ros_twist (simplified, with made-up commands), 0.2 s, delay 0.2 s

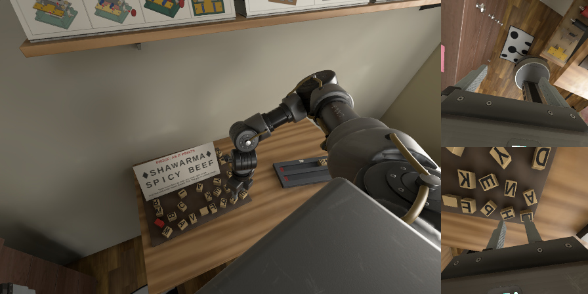R 386 -322 71, 0 0 -100, 25 -97 0, 38. L 399 346 203, 0 0 -100, 0 -100 0, 110. Base. Head -35 47. Camera 116 -45 744, 56 -39 -73, -57 -82 0

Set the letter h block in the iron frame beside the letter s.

right_twist: {linear: {x: 0.000, y: 0.001, z: -0.018}, angular: {x: 0.00, y: 0.00, z: 0.00}}
right_gripper: {position: 0.038}
left_twist: {linear: {x: 0.000, y: 0.000, z: 0.000}, angular: {x: 0.00, y: 0.00, z: 0.00}}
left_gripper: {position: 0.110}
cmd_vel: {linear: {x: 0.000, y: 0.000}, angular: {z: 0.00}}
head: {pan: 0.00, tilt: 0.00}
